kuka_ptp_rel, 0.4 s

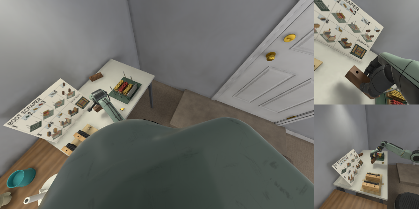R joints -8 17 93 8 -71 -10, 681 134 124, 3 3 -100, 95 32 4, 23, tips 20 34 149, 26 78 150, 5 76 149, -16 74 145. Torso joints 724. Base. Camera 84 -35 890, 39 -26 -89, -55 -83 0

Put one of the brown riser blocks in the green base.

PTP_REL {A1 -0.15, A2 1.94, A3 2.37, A4 -11.07, A5 -4.42, A6 16.30}
GRIP(8.6)
